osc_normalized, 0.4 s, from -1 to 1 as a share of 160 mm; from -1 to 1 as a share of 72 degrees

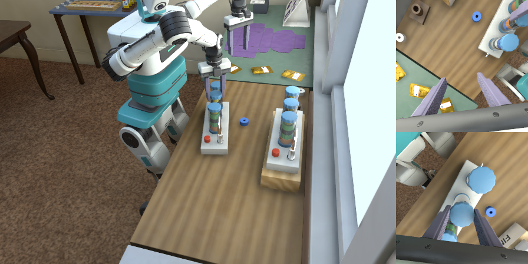R 311 33 169, -1 0 -100, 75 67 0, 54. L 320 286 273, 0 0 -100, -57 -82 0, 74. Base. Camera 795 -985 946, -38 65 -66, 89 45 -7

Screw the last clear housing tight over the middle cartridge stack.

[0.000, 0.000, 0.006, 0.003, 0.002, -0.165, -0.08, 0.000, 0.000, 0.000, 0.000, 0.000, 0.000, -0.16, 0.000, 0.000, 0.000]
